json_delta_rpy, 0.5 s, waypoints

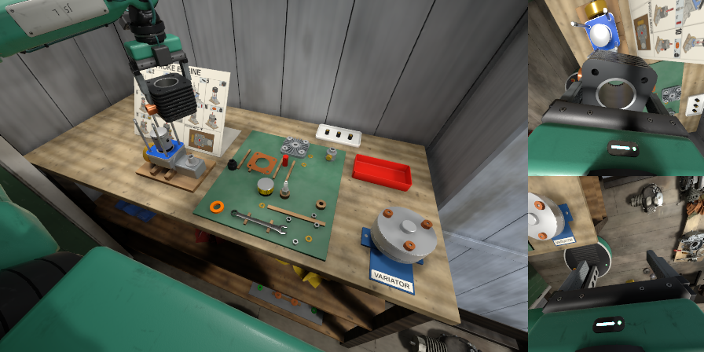R 398 -422 254, 0 0 -100, 0 -100 0, 110. L 542 463 294, 0 -1 -100, 89 -45 1, 98. Base. Head 22 46. Camera 130 31 549, 64 26 -73, 37 -93 0

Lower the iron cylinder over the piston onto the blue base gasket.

{"right": {"position": {"x": -0.7, "y": -0.2, "z": 0.2}, "rotation": {"roll": 0.0, "pitch": -0.1, "yaw": 0.0}}, "left": {"position": {"x": -16.9, "y": 77.7, "z": 4.4}, "rotation": {"roll": 0.2, "pitch": 0.3, "yaw": 24.2}, "grip": 0.80}, "base": {"forward": 0.0, "left": -0.1, "turn_left": 0.0}, "head": {"pan": -0.1, "tilt": 0.0}}
